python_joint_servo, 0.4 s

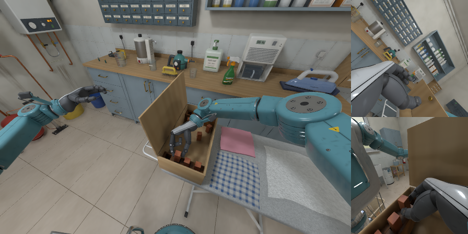R joints 95 9 -122 63 -9 71 128, 380 21 977, -77 3 -64, 1 100 3, 9, tips 15 31 124, 16 64 126, 7 45 62. L joints 24 58 -6 78 150 -60 9, 509 356 1147, -3 -99 13, -100 3 0, 47, tips 15 -16 124, 21 -78 126, 4 -78 125. Torso joints 336. Base. Head 6 43. Camera 140 8 1398, 73 7 -68, 10 -99 0
right.servo_j([1.657, 0.149, -2.133, 1.092, -0.153, 1.246, 2.239])
right.gripper.move(0.009)
right.move_thumb(0.015, 0.031, 0.124)
right.move_index(0.016, 0.064, 0.126)
right.move_middle(0.007, 0.045, 0.062)
left.servo_j([0.427, 1.008, -0.110, 1.366, 2.617, -1.056, 0.155])
left.gripper.move(0.047)
left.move_thumb(0.015, -0.016, 0.124)
left.move_index(0.021, -0.078, 0.126)
left.move_middle(0.004, -0.078, 0.125)
torso.move(0.336)
base.move(0.000, 0.000, 0.000)
head.move(0.101, 0.752)

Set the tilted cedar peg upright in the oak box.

right.servo_j([1.635, 0.151, -2.105, 1.081, -0.188, 1.252, 2.276])
right.gripper.move(0.000)
right.move_thumb(0.016, 0.041, 0.121)
right.move_index(0.017, 0.053, 0.122)
left.servo_j([0.427, 1.008, -0.110, 1.366, 2.617, -1.056, 0.156])
left.move_thumb(0.016, -0.016, 0.124)
left.move_index(0.021, -0.078, 0.125)
left.move_middle(0.004, -0.077, 0.125)
